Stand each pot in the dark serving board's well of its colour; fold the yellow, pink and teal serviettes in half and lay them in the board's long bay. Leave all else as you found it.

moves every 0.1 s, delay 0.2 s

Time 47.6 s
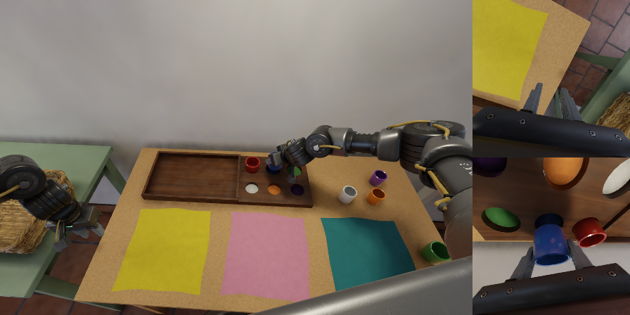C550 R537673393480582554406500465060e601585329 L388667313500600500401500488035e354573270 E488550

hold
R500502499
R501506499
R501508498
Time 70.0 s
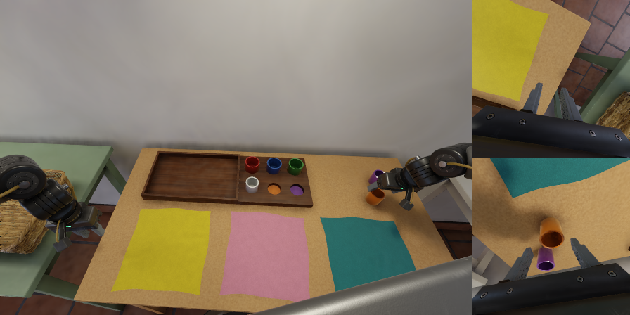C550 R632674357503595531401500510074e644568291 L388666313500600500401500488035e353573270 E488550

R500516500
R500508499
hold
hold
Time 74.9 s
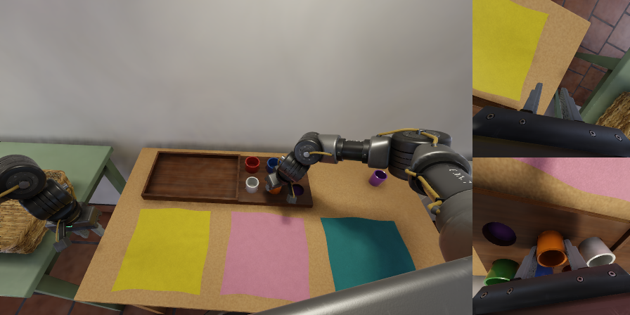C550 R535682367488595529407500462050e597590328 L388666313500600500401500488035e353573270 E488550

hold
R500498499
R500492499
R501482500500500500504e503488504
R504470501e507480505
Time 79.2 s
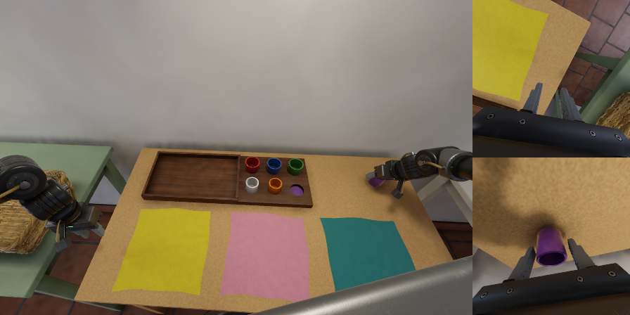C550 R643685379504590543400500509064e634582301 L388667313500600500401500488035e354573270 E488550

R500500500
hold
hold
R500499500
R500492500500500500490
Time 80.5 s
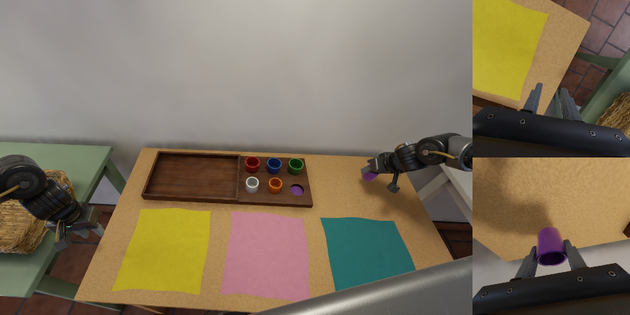C550 R626672376501590543400500502048e639572298 L388666313500600500401500488035e353573270 E488550

R440499491499492500500e491504512
R440499491500492500500e488505515
R440499491500493501500e486508516
R440499490500493501500e484510517
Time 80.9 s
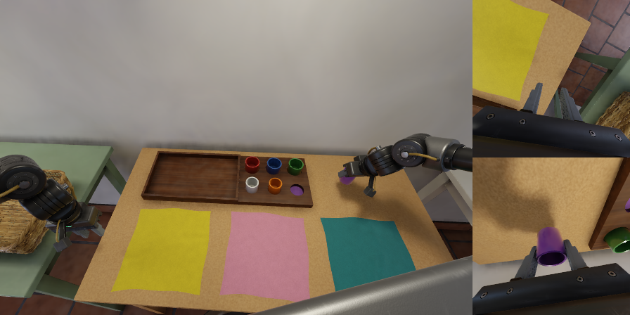C550 R602672373497591542400501492048e637574301 L388666313500600500401500488035e353573270 E488550

R441498491500493500500e482510519
R442499491500493500500e478511521
R442500491500493500500e477512521
R450503492500494500500e476513519
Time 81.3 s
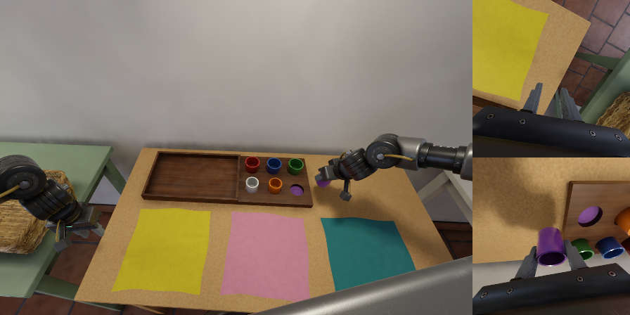C550 R578671369493590542402500482048e631577308 L388667313500600500401500488035e353573270 E488550

R459508494500495500500e479513515
R475512496500497501500
R488513497500498501500
R497509499
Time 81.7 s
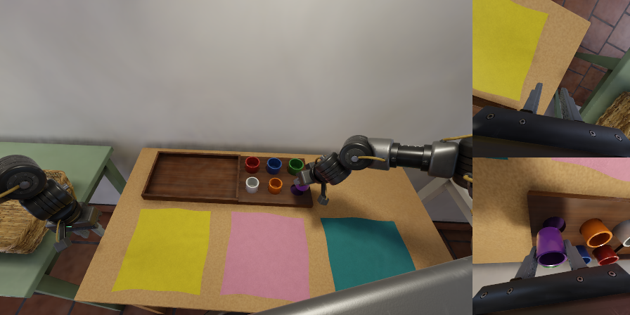C550 R560674366489590541403500474048e622582316 L388667313500600500401500488035e354573270 E488550

hold
hold
R500499499
hold
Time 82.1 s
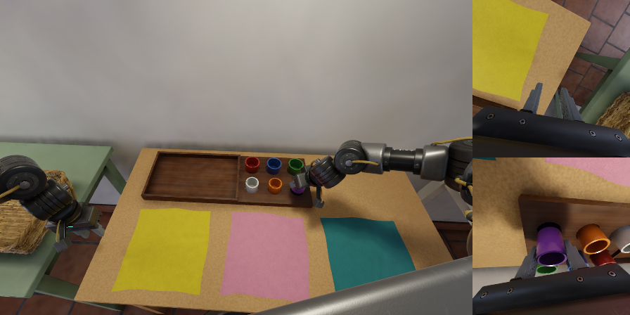C550 R558677366488590541404500473048e619585316 L388667313500600500401500488035e353573270 E488550

R500502499
R500507500
R500511500
R500512500
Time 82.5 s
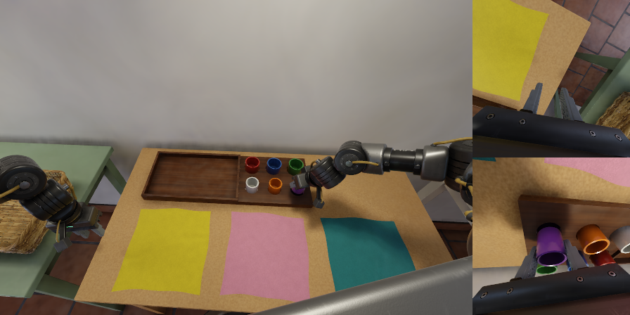C550 R558677366488590541404500473048e619585316 L388667313500600500401500488035e354573270 E488550

R500510500
R500507499
R500504499
hold
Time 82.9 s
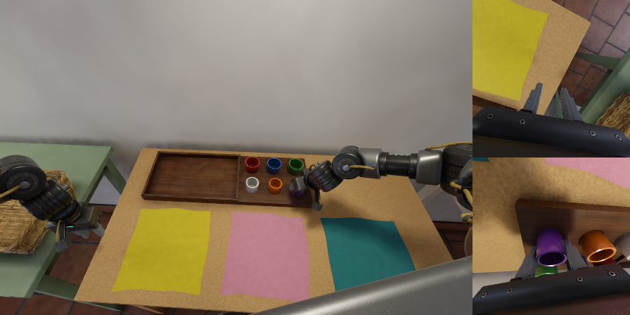C550 R558682366488590541404500473048e618588316 L388667313500600500401500488035e354573270 E488550

R500501501500500500514
hold
hold
hold
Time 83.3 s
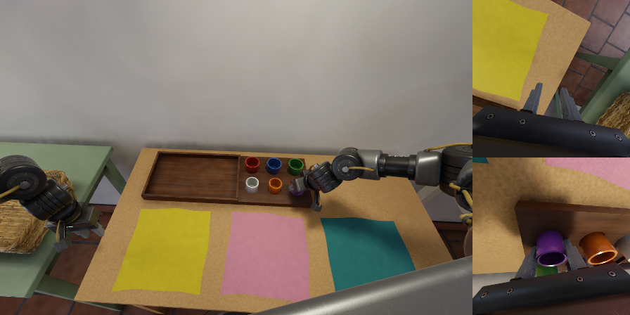C550 R558682366488590541404500473048e618588316 L388667313500600500401500488035e354573270 E488550

hold
R500499499
R499495499 L501500500500502500500
R500488500 L502500500500504500500
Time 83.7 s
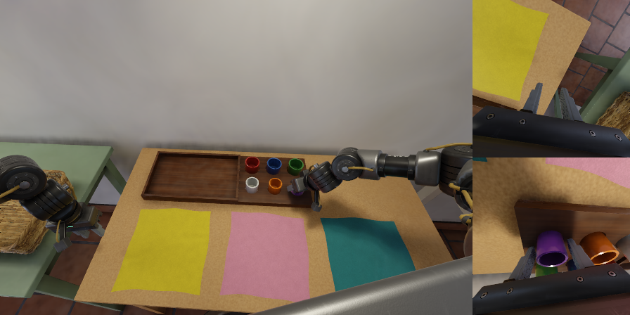C550 R558683366488590541404500473062e618588316 L388667313500600500401500488035e353573270 E488550

R499477500500500499503 L504501500500509500500
R498466498500499499500e505480506 L506502499500514500500
R487466492499496497500 L508503499500518500500
R472478483497490495497 L508503500500519500500
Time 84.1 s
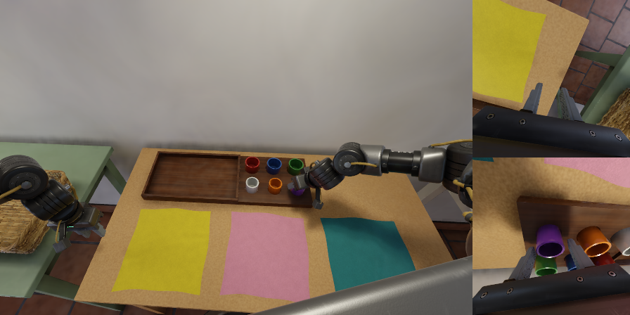C550 R557678366489590541404500473062e619586316 L389667313500600500400500494035e354573270 E488550

R458490476496485492494 L509503500500520500500
R454498473496483491500 L509503500500521500500
R453501472495483491497 L509503500500521500500
R454501471495483492500e449504526 L509503500500520500500
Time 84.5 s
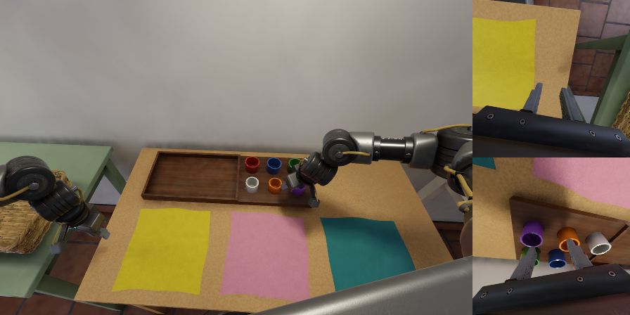C550 R546668359490592537409506459059e613582323 L393668313500600500403500523035e355574272 E488550

R453500471495482493497e445500525 L509503499500520500500
R454501471495482493500e441492525 L509503499500521500500
R454501472495482493497e437487523 L509503500500521500500
R454501472495483493500e435484520 L509503500500520500500
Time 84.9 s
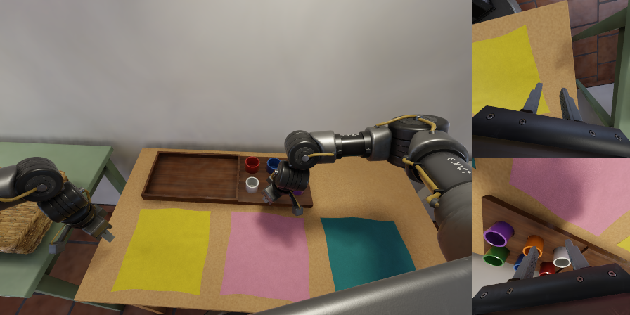C550 R527668347492596528423512438053e594584333 L396669312500600500413500550035e357574275 E488550

R454501471494483494496e436486514 L509503500500520500500
R454500471494482494500e436483510 L509503499500521500500
R455500472494482495497e438488503 L509502499500521500500
R454500472495482495500e442492499 L509502499500520500500
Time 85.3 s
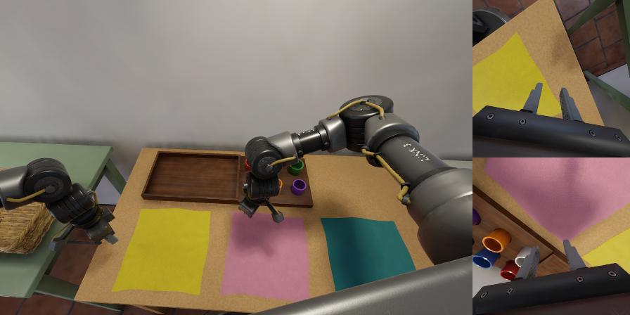C550 R509669336495598520441513420046e568578340 L400671313500600500431500573035e359575277 E488550

R454501471494482496497e444495494 L510503500500520500500
R454500471494481496500e446496491 L510503500500521500500
R455500472494482497497e451499488 L509503500500520500500
R453501472494482497500e451502484 L509503500500520500500
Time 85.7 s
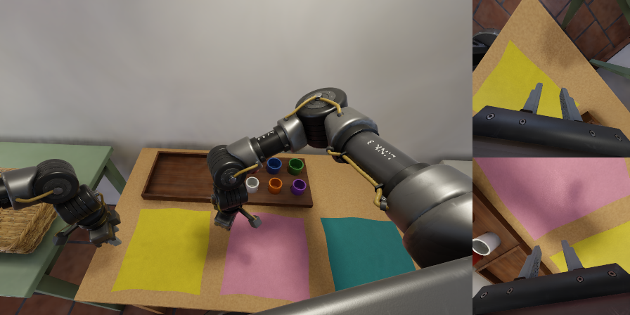C550 R490669325497599511464510407040e544575341 L404672312500600500455500589035e361575279 E488550

R457508474494483498500e457507482 L509503500500520500500
R462521476495485498500e462515479 L509504500500521500500
R473532482496489499500e470521479 L509512499500520500500
R485535490498494500500 L508525500500517500500
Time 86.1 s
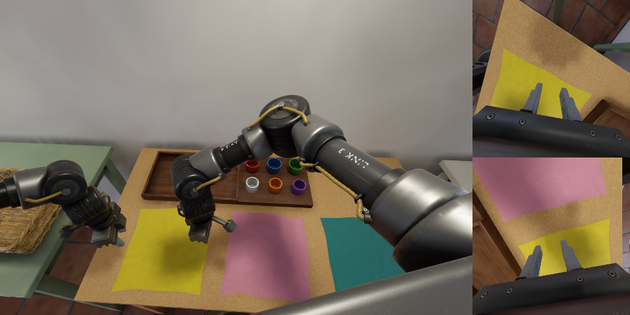C550 R473671314500600503488503401037e525575335 L407673312500600500482500598035e363575282 E488550

R495531498500498501497 L506533499500512500500
R500524500 L503530500500506500500e508515502
R500514500500500500500 L501519500
L500508500
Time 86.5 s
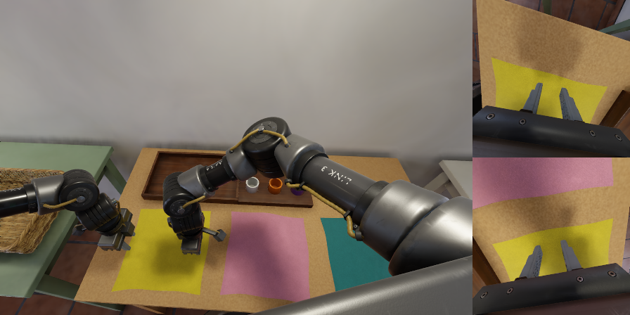C550 R467684310500600500496500400035e516584327 L410683312500600500503500600035e367580284 E488550

R500501500
hold
hold
hold
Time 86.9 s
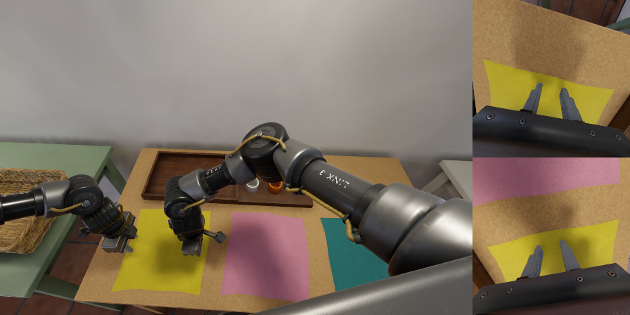C550 R467687310501600500496500400034e516586326 L410687312500600500504500600035e368583284 E488550

hold
R500500500 L500501500
R500505500500499501500 L500506500
R499511500 L500511499
R499512500 L500513499
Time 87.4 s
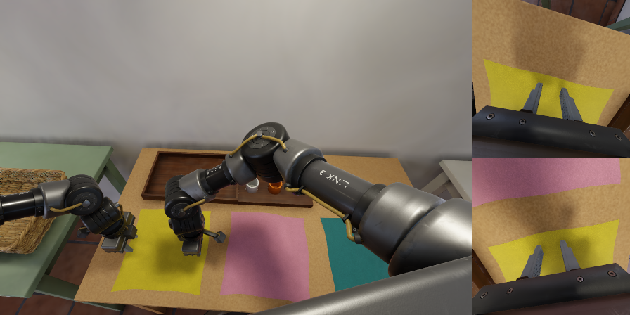C550 R467687310501600500496500400034e516586326 L410687312500600500503500600035e368583284 E488550

R498509500 L501510499
R499506499 L500507500
R500505499 L501504500
hold
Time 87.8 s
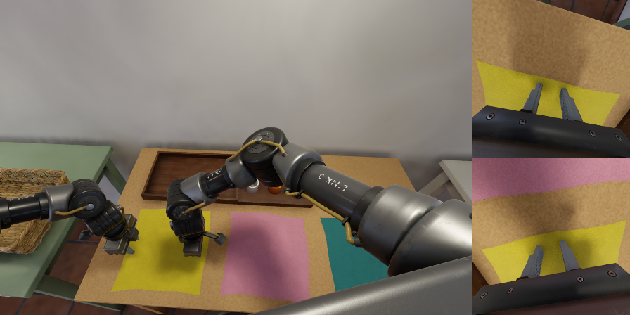C550 R466691310500600500497500400034e516589325 L410691312500600500503500600035e369586284 E488550

R500504500
hold
hold
R500503500
L500503500
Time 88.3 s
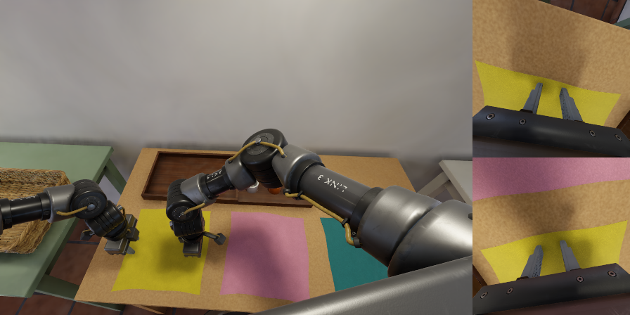C550 R466691311500600500497500400034e515589325 L410691312499600500503500600035e369586285 E488550

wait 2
R500503500500500500492 L501503500500500499492
hold
R500502500
R500503501500500501492 L500503500500500500492
hold
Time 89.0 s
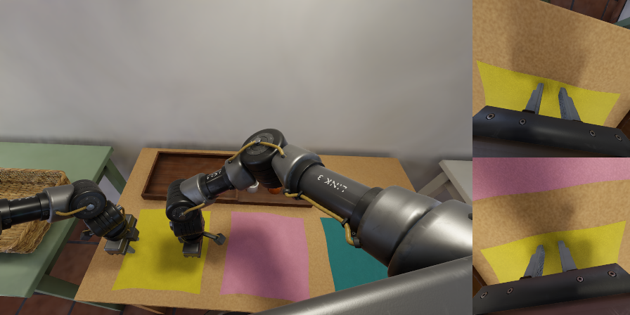C550 R466691311500600500497500400027e515589325 L410691312500600500503500600028e369586284 E488550

R501503501500500500492 L500503500500500500492
hold
R501503501500500500494 L500504500500500500494
hold
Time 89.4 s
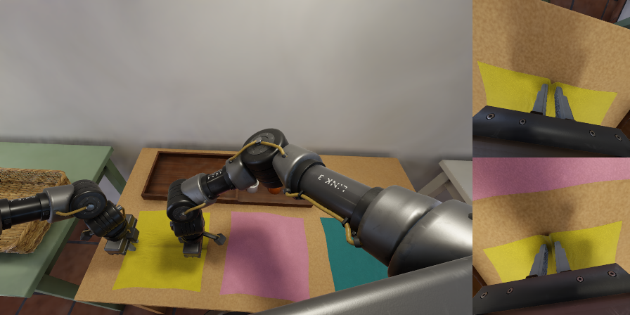C550 R466691311499600500497500400015e515589325 L410691312500600500503500600015e369586284 E488550

R501503501500500500497 L500503500499500500497
hold
R500503501500500500497 L499503500500499499497
hold
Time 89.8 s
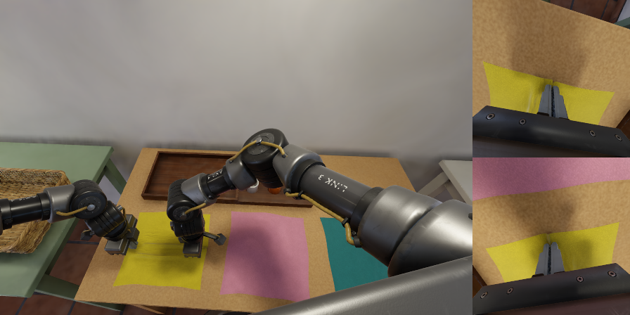C550 R466691311499600500497500400002e516589325 L410691312500600500503500600002e369586285 E488550

L500504500500500500500
hold
hold
R501497505 L500497503
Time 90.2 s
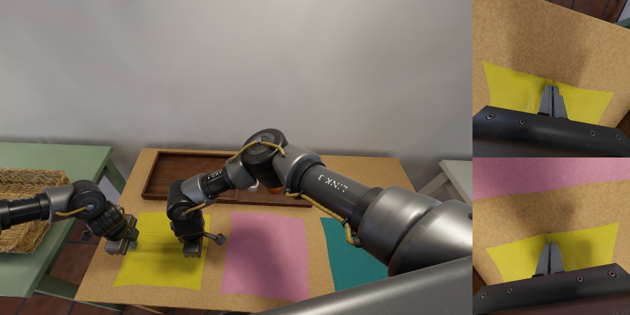C550 R466691310499600500497500400002e515589325 L410691312500600500503500600002e369586284 E488550

R501488509 L500488508
R501473516 L500473515
R501461520 L501461520
R501454524 L502453524
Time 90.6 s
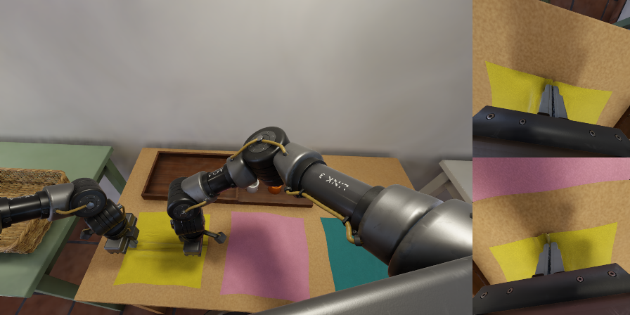C550 R466689312499600500497500400002e517588326 L410689313500600500503500600002e369585284 E488550

R501451525e505463515 L503450525
R501450526e506460514 L502449526
R501449527 L501449527
R502451529501500499500 L502451530501500500500e508462515
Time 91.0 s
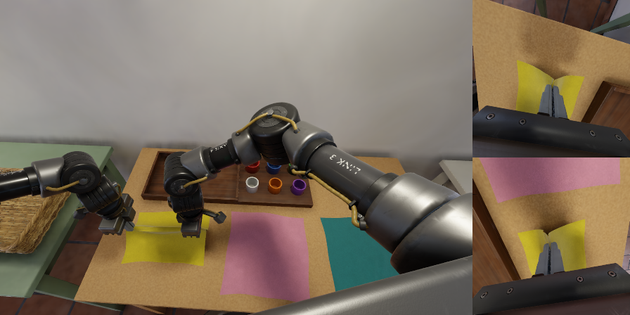C550 R466672321499600500497500400002e519575332 L411672322500600500503500600002e369574289 E488550

R504455533503500499500e506459508 L505455533502500500500e513459517
R507465542506500499500e504460506 L508465542506500500500e516469517
R511476550510500499500e507469504 L511476551510500500500e517483514
R513488557513501499500e508482504 L513488557513501499500e519497515
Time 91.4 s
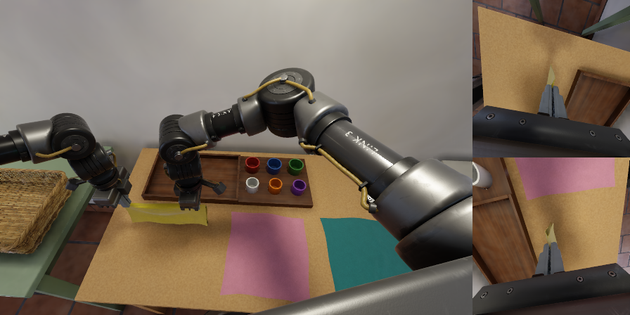C550 R467653332500600502497502400002e523560337 L412653334500600501503499600002e372560295 E488550

R514497558515501500500e508492504 L515496559515501499500e519507514
R516500559516501499500e509501504 L515501560516501499500
R516500559516500499500 L516501560517500499500
R516500558516500499500 L515501559517500500500
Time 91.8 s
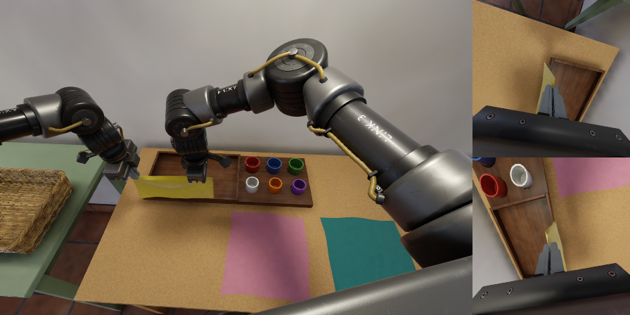C550 R472646354501598517496517402002e525550338 L417646355501599517504483599002e379556301 E488550

R516501558516501499500 L515501559516500500500
R514503555514501500500 L514504557514501500500
R512507552512500500500 L512507554513501500500
R508512546509500500500 L509513546510500500500
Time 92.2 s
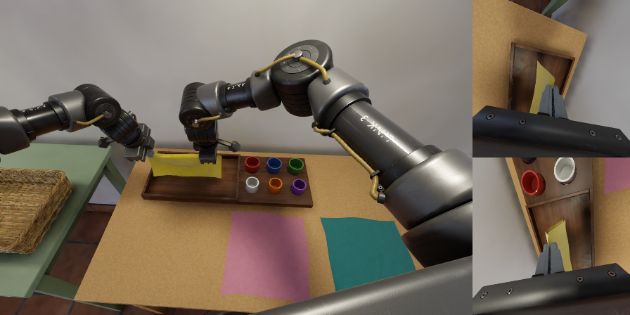C550 R478646377502593538496538408002e528552339 L423646379502593537504463593001e389560306 E488550

R505516539506500500500 L506517538506500500500
R502517527 L503517528503500500500
R501514518 L501514519
R500508509 L500509510
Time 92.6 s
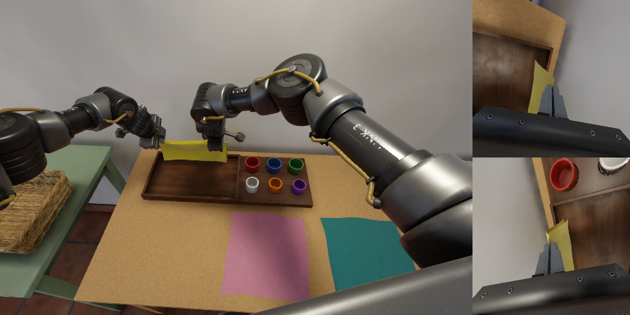C550 R482649394503588548496548413002e527558339 L427649397503588548504452588001e403567311 E488550

hold
R499500500
L500501499
hold
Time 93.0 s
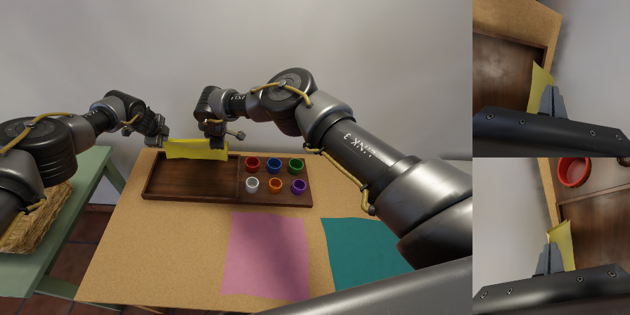C550 R482654401503587550496550413002e525563337 L427653404503587549505451587001e412571313 E488550

hold
hold
hold
hold
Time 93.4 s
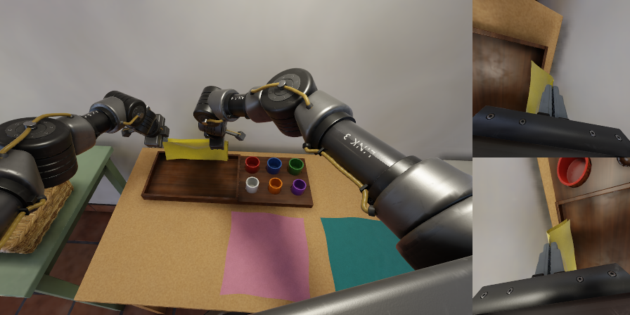C550 R482654401503587550496550413002e525563337 L427654404503587549504450587001e412571313 E488550

hold
hold
hold
hold
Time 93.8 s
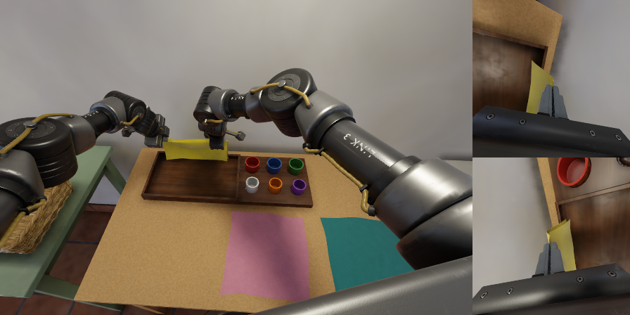C550 R482654401503587550496550413002e525563337 L427654404503587549504450587001e412571313 E488550

R500507496 L500506496
R500514491 L500514491
R499522484 L499522485
R499526480 L498526480
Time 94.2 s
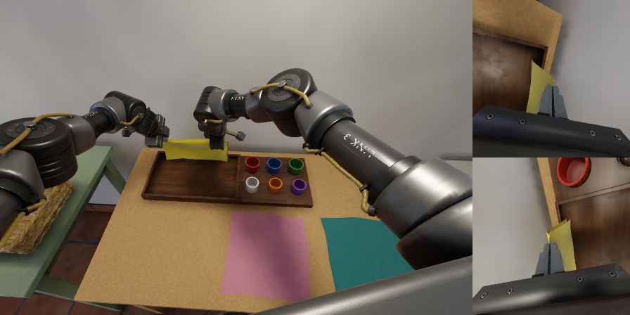C550 R482654401503587550496550413002e525564337 L427654403503587550505450587001e411571313 E488550

R499528475 L499528475e478512490
R499528472 L499528473
R499527470 L499527471
R499527470 L498527470
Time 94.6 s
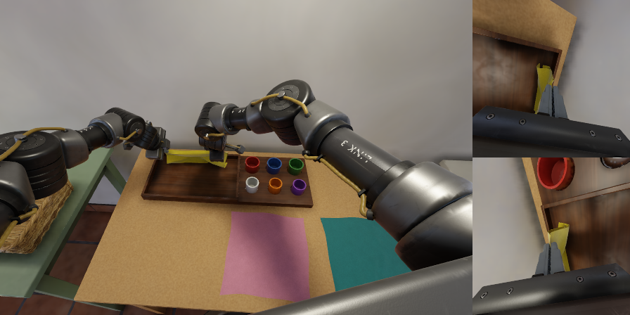C550 R482663395503587550496550413002e526569336 L427663397502587549504450587001e404576309 E488550

R498526470 L498525470
R498526470 L498526470
R498526470 L498526470
R499525471 L499526471
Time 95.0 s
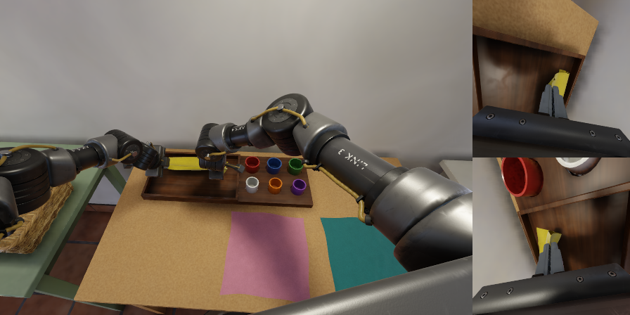C550 R481675382502587550496550413002e527576335 L426675384502587550504450587001e396582305 E488550

R499521476 L500521476
R500516482500500500513 L499515483500500500513
R500508491 L500508491
hold
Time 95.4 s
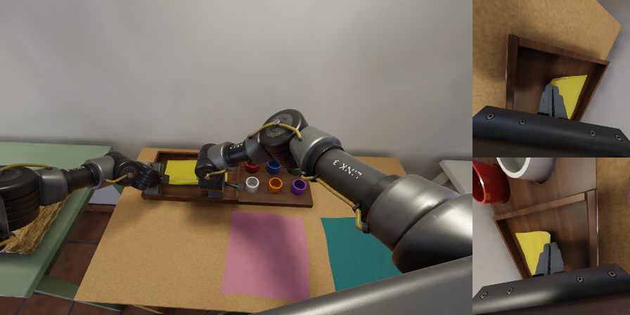C550 R481685370503587550496550413002e526584332 L426685373502587550504450587001e390588299 E488550

hold
R500501498499500500505 L500501497499500500505
R500495495 L500495494e496493501
R500487489497500500509 L500488489497500500509
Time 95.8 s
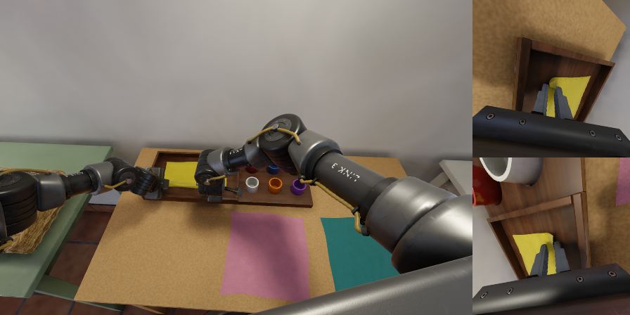C550 R480687369503586550496550414014e525585332 L425687371502587550504450586014e389589298 E488550

R501475486495500500500 L500475487496500500500
R503469482494500500504 L504468483494500500504
R514473475493501500500 L514472476493501500500
R527481469492501501500 L527480469491501501500
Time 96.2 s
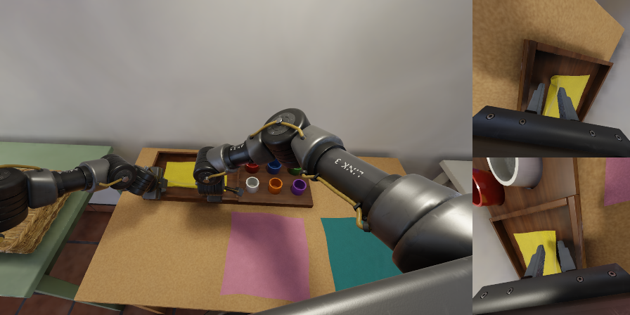C550 R481682365502588547496547412026e528581334 L426682368503588547504453588026e386585298 E488550

R539490464491501501500 L538490465491501501500e516493512
R546497463491501501500 L546496465491501501500e525498515
R549501462491501500500 L549501464491501501500e532503516
R549502462491501500503 L549501464491501501503
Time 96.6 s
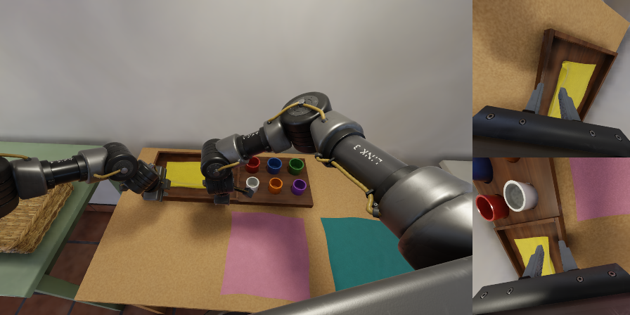C550 R490673354502592538495538408030e539576339 L435673357502592538505462592030e387579300 E488550

R548502461490501500500 L548501463491501501500
R548502461490501501500 L547501463491501501500
R548501461491501501500e544501499 L547501463491501501500
R549501461491501500500 L548501463491501501500
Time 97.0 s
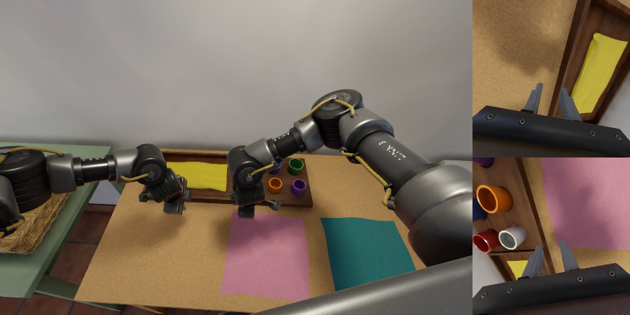C550 R506674340501596529493529404032e556576341 L451674344502596528507472596033e399581306 E488550

R548501461491501500500 L548501463491501500500e546500511
R548502461491501500500 L547501463491501500500e549493511
R547502462491501500500 L546501465491501501500e551488510
R547505463491501500500 L546504465491501501500e550495505
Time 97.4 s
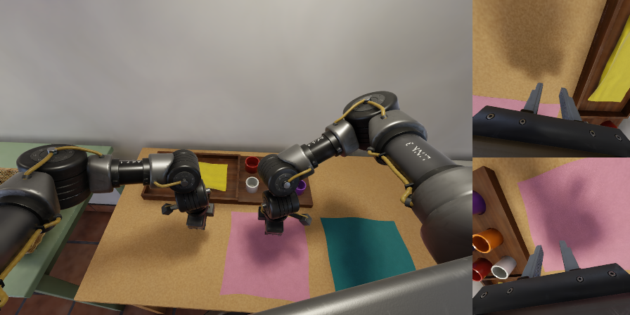C550 R528674323501599515492515401033e574577340 L473674327501599515508485599033e416584310 E488550

R540515467492501501500 L540514469492501500500
R532525473494501500500 L532524475494501500500
R519527485496501500500 L518527485496500500500
R508522493 L508523494
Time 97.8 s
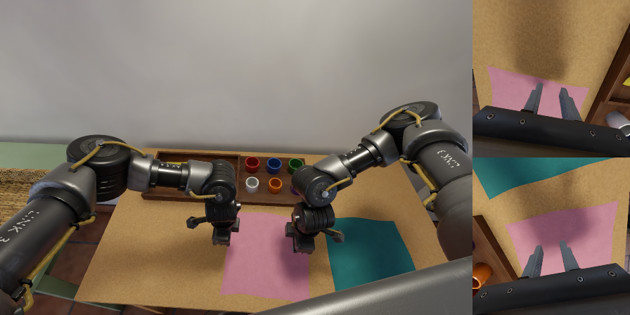C550 R544676310500600505491505401033e594580334 L489675315500600505510495599033e435583312 E488550

R501513499 L501513499
hold
L499500500
hold
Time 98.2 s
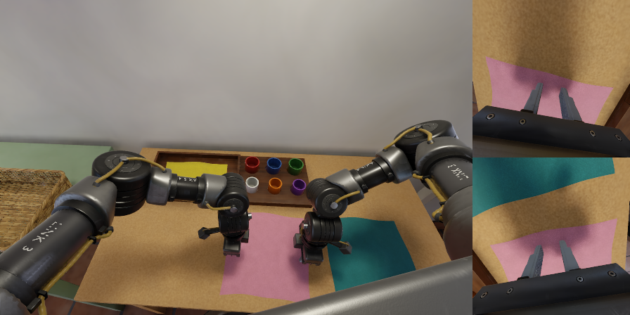C550 R551686304500600500489500401033e600586328 L496685309500600499510501600033e441589309 E488550

hold
R500503500 L500503500
R499509499500499501500 L499509500
R499512498500499502500 L499513499500500501500
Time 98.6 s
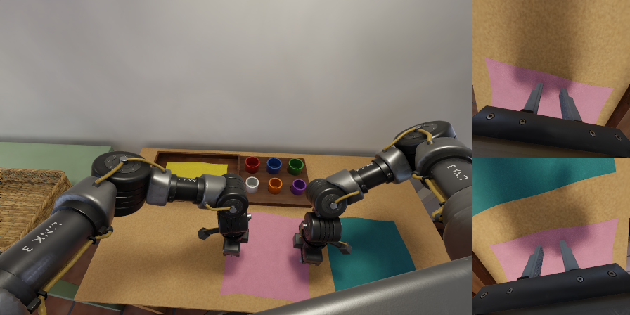C550 R551686304500600500490500401033e600586329 L495685309500600500510500600033e441589309 E488550

R499511499 L499512499
R500507499500500501500 L500508499
R500505500 L500506499
R499503499 L500504499
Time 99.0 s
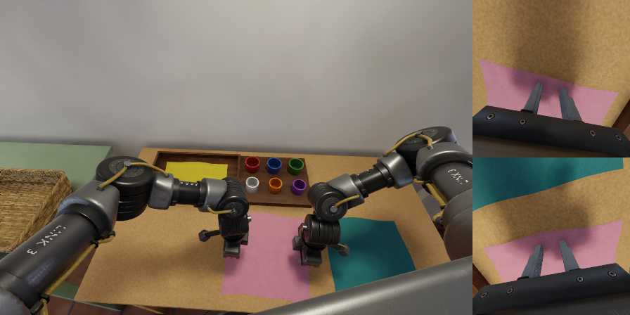C550 R551689304499600500491500400033e602589326 L495689309500600500510500600033e442592308 E488550

R499503500 L500503500
R499503500 L500504500
hold
hold
